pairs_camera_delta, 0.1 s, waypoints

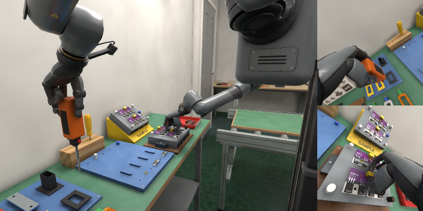R 73 138 988, -2 96 27, -73 -19 65, 2, tips 17 33 107, 25 57 109, 6 45 63, -13 42 57. L -232 15 486, 5 97 24, 89 6 -45, 35, tips 15 -20 124, 26 -71 125, 6 -73 124, -14 -43 57. Base. Camera 414, -2 -97 -24

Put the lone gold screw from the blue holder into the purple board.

R: position x=+0 y=-7 z=-2 grip=+5 thumb thumb_x=+0 thumb_y=-4 thumb_z=+0 index index_x=+0 index_y=+4 index_z=+0 middle middle_x=+0 middle_y=+0 middle_z=+0 ring ring_x=+0 ring_y=-1 ring_z=+1 | L: position x=+0 y=-1 z=-1 rotation rx=-0.1 ry=+0.1 rz=-0.3 grip=-14 thumb thumb_x=+8 thumb_y=-51 thumb_z=-25 index index_x=-2 index_y=+28 index_z=-10 middle middle_x=+0 middle_y=+27 middle_z=-13 ring ring_x=+0 ring_y=+0 ring_z=+0 | base forward=+0 left=+0 turn_left=+0.1
